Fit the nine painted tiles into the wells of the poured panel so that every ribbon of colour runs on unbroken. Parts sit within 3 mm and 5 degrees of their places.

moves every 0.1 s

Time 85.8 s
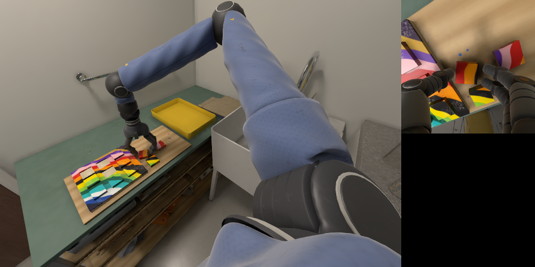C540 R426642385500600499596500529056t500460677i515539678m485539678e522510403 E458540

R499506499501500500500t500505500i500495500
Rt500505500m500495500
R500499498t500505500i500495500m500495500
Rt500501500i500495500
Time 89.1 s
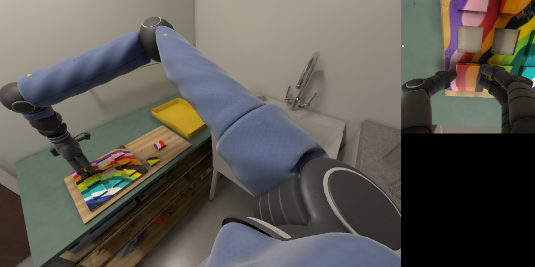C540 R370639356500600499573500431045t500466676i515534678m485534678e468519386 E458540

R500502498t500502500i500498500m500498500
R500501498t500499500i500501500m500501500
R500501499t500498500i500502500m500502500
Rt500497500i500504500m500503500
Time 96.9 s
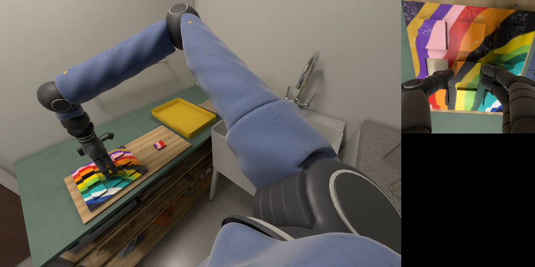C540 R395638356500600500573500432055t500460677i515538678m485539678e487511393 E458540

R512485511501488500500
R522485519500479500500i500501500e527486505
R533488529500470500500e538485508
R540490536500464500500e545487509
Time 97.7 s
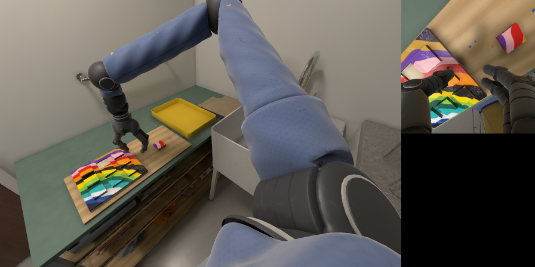C540 R420631379500600499600500507056t500460677i515539678m485539678e520501399 E458540

R539503535501464499500
R539507535501464499500
R534510531500468499500e534512507
R526510524500475500500e530524510
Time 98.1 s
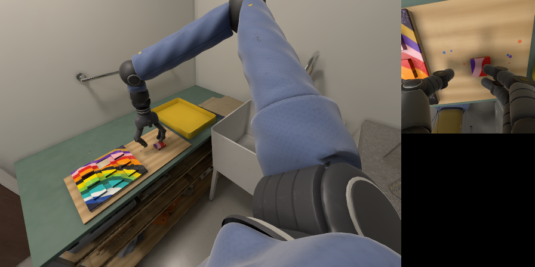C540 R439635396500600499578501563056t500460677i515539678m485539678e537501401 E458540

R516508514501484500500e521527510
R508505505501493499500e510523508
R501501500501498499500e503514505
Re500506502
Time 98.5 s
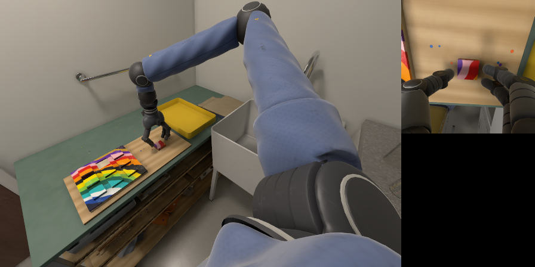C540 R443638400500600500568500574056t500460677i515539678m485539678e543510404 E458540

R500499498
R500499498500500500500
R500499499
R500503499
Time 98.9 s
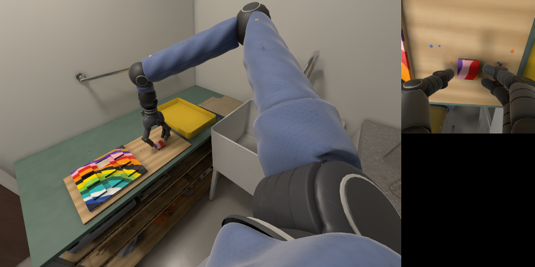C540 R443638400500600500567500574056t500460677i515539678m485539678e543510404 E458540

R500510499
R500513499500501500500
R500512499t500501500i500499500m500499500
R500507498t500505500i500495500m500495500
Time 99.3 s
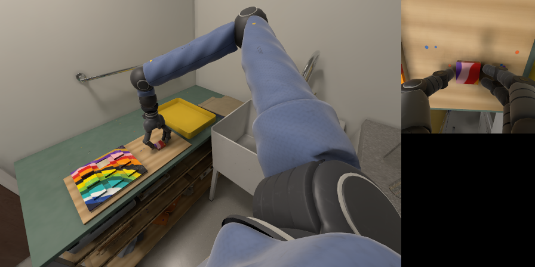C540 R443642401500600500568500573056t500460677i515539678m485539678e542513405 E458540

R500503498
Rt500505500i500495500m500495500
Rt500506500i500495500m500495500
Rt500502500i500499500m500499500
Rt500505498i500497499m500497499
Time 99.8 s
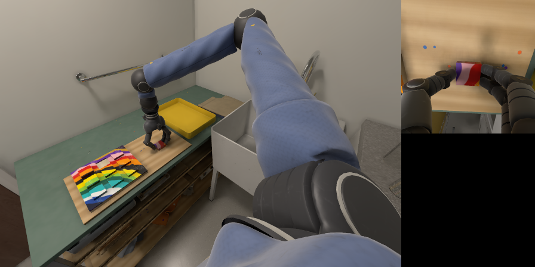C540 R443644400500600500568500573047t500465677i515534678m485534679e542514405 E458540

Rt500509497i500494498m500494498
R500496499t500511497i500492498m500492498
R500492499
R499486498
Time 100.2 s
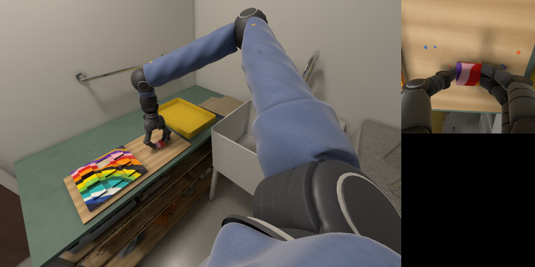C540 R443643400500600500568500573045t500466676i515534678m485534678e542513405 E458540

R498481497500502500500e500490497
R489477492500508500500
R476476486500517500500
R463482479500526499500
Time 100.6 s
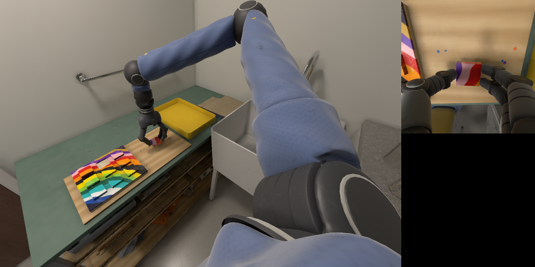C540 R438634398500600500577501563045t500466676i515534678m485534678e538509403 E458540

R452488474500534499500
R446492471500538500500e448503496
R445495469500540501500e447505494
R446498469500541501500e447509493
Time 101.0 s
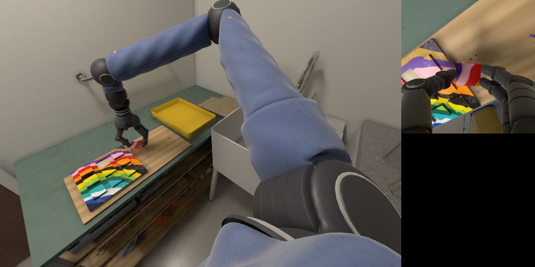C540 R415631386500600500599500512045t500466676i515534678m485534678e516509401 E458540

R446500469500540500500
R446504469500540500500e444510487
R446508470500539501500e444502481
R454508475501533501500e455505484
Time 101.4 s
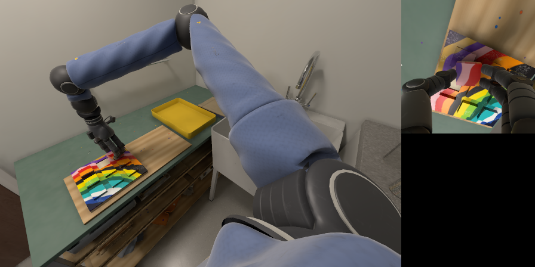C540 R391633373501600499588499453045t500466676i515534678m485534678e491511395 E458540

R466507480501525501500e467513490
R480506488500516501500e480513495
R492504495500507501500
R498501499
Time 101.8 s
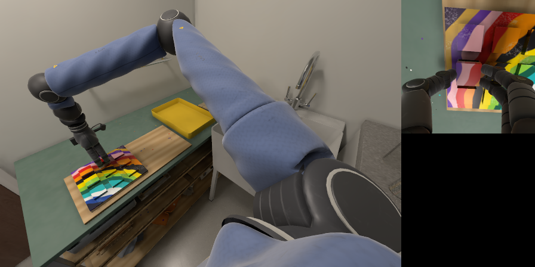C540 R381636368501600500573500432045t500466676i515534678m485534678e481515392 E458540

hold
R500499498
hold
R500499499
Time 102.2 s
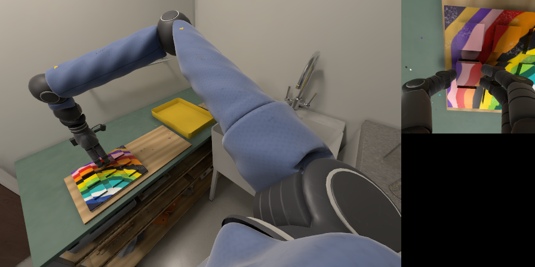C540 R381637368500600500573500432045t500466676i515534678m485534678e480515392 E458540

R500501500
R500505499500501500500
R500507499
R500505499t500509498
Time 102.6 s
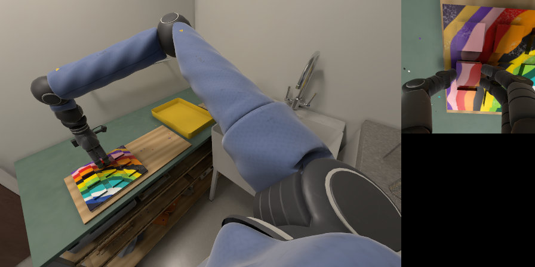C540 R381639368500600500573500431045t500466676i515534678m485534678e480517392 E458540

R500502499t500504499i500496499m500496499
Rt500499500i500501500m500501500
R500500498t500498500i500502500m500502500
Rt500497500i500503500m500503500
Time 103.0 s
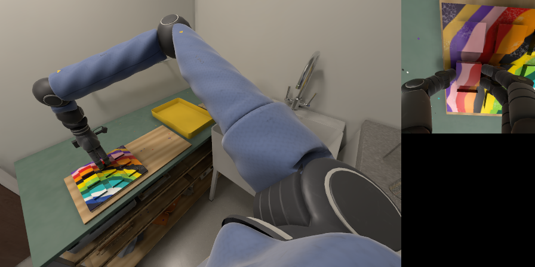C540 R381640368500600500573500431048t500464677i515535678m485535678e480517392 E458540

R500500499i500503500m500503500
hold
Rm500502500
Ri500502500m500502500
hold
R501497498m500503500
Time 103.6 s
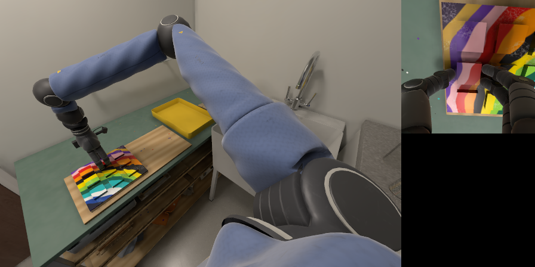C540 R381640368500600500573500431052t500462676i515537678m485537678e480518392 E458540

R501494499i500503500
R501485499t500490500i500512500m500512500
R503474500t500482500i500518500m500518500
R508464503502500505500t500477500i500520500m500520500
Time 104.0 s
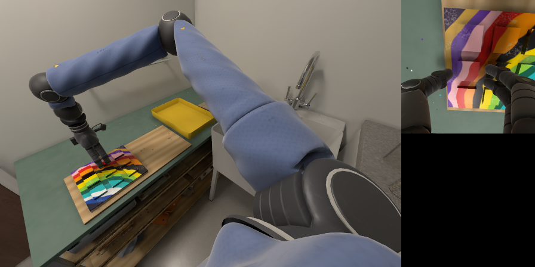C540 R382634368500600500573500431070t500454677i515547678m485547678e482514392 E458540

R515458507504500511500e546480513
R522460510505500516500i500507500e562477515
R526467511505500519500e573485517
R527473511506500520500
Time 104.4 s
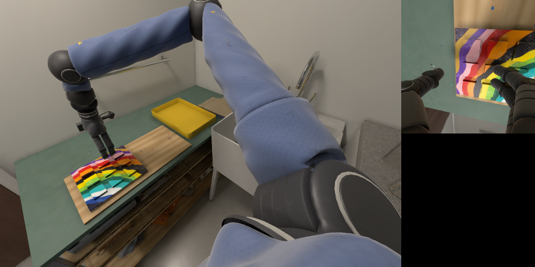C540 R390618373478597507570521432099t500438677i515560678m485560678e508505398 E458540

R529477512505500519500
R531480514505500517500
R533482516505500516500e578518510
R534484517503500513500e574518505
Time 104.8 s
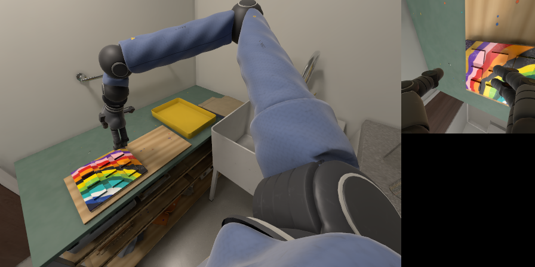C540 R403609379453587516561545435100t500438677i515560678m485560678e541509404 E458540

R535486517502500509500e567518501
R526490513
R513495507501500501500
R503499501
